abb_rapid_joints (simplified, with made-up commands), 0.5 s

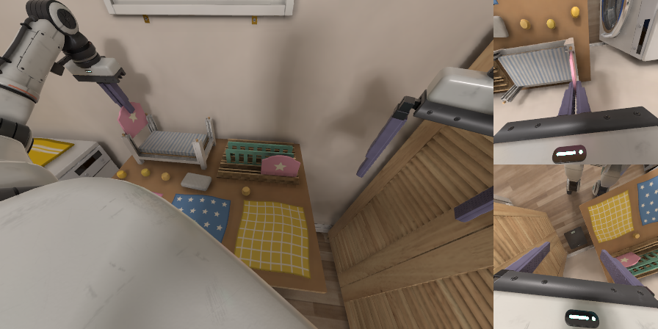R joints 113 21 -87 90 -68 101 -108, 431 -61 253, 0 0 -100, 0 100 0, 128. L joints 141 99 -107 72 71 -104 1, 310 737 192, 22 13 -97, -53 85 0, 5. Torso joints 393. Base. Head 38 45. Camera 134 50 476, 55 43 -71, 62 -79 0
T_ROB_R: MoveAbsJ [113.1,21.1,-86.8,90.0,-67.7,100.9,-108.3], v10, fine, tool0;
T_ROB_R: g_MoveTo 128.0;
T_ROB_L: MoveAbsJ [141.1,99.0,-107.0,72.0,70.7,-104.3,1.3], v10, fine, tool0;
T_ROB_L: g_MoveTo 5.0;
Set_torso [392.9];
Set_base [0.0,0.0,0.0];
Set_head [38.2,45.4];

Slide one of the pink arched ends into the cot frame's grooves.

T_ROB_L: MoveAbsJ [140.2,100.3,-107.7,72.9,71.3,-102.5,1.8], v30, fine, tool0;
T_ROB_L: g_MoveTo 0.0;
